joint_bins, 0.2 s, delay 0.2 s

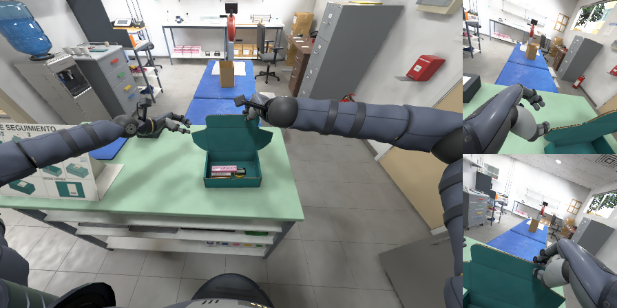R joints 97 31 -97 106 34 -59 99, 629 -8 271, 36 33 -87, 92 -2 38, 0, tips 17 39 123, 28 50 125, 9 52 124, -10 40 62, -21 39 56. L joints 82 63 -96 94 95 -16 57, 645 236 193, 19 -79 -59, -97 -23 0, 31, tips 15 -24 124, 23 -70 125, 7 -70 125, -9 -40 66, -21 -39 59. Torso joints 747. Base. Head 5 47. Camera 130 7 599, 68 6 -73, 9 -100 0

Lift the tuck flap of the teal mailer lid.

111 129 124 141 72 111 144 0 128 128 128 128 127 127 128 128 128 128 129 127 127 129 126 128 128 128 127 129 128 127 82 128 128 128 128 128 128 128 128 128 128 128 128 128 128 128 128 128 128 128 128 128
